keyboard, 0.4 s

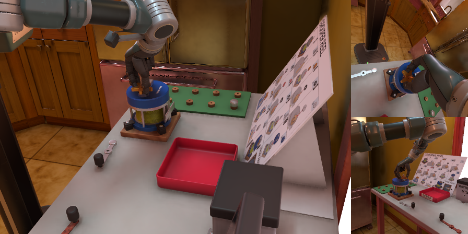R -116 412 835, 1 100 0, -52 1 86, 29, tips 13 24 124, 24 60 125, 6 77 125, -10 43 56, -22 41 51. Base. Camera 554, -3 52 85, 100 6 0

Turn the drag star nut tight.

> a1 r5 z4 thumb -5 -23 6 index 1 7 2 middle 0 6 1
